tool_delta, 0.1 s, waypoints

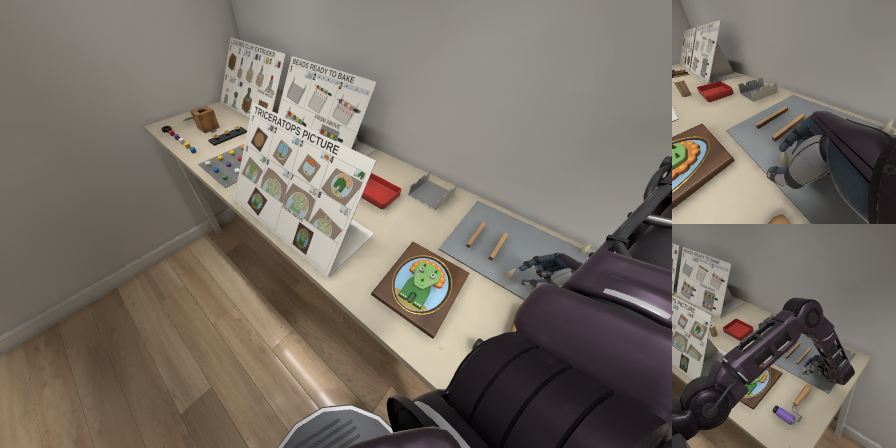R 418 487 294, -63 74 21, 31 0 95, 14, tips 13 21 105, 13 58 105, 6 37 62, -8 34 55, -18 33 50. Base. Camera 552, 0 74 68, 100 0 0

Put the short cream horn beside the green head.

R475505480494503507501t500500500i500501500m500500500l500500500 B500500500
